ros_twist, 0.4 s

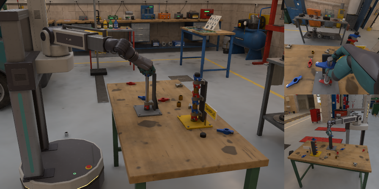R 559 -408 240, 21 46 -86, 91 -41 1, 25, tips 16 27 122, 22 67 123, 7 67 122, -8 29 64, -17 31 56. Base. Camera 199 -1811 637, 22 91 -34, 97 -23 0

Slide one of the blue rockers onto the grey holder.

twist: {linear: {x: 0.002, y: 0.001, z: -0.192}, angular: {x: 0.00, y: 0.00, z: 0.00}}
gripper: {position: 0.010}
thumb: {thumb_x: 0.000, thumb_y: 0.000, thumb_z: 0.000}
index: {index_x: 0.000, index_y: 0.000, index_z: 0.000}
middle: {middle_x: 0.000, middle_y: 0.000, middle_z: 0.000}
ring: {ring_x: 0.000, ring_y: 0.000, ring_z: 0.000}
little: {little_x: 0.000, little_y: 0.000, little_z: 0.000}
cmd_vel: {linear: {x: 0.000, y: 0.000}, angular: {z: 0.000}}
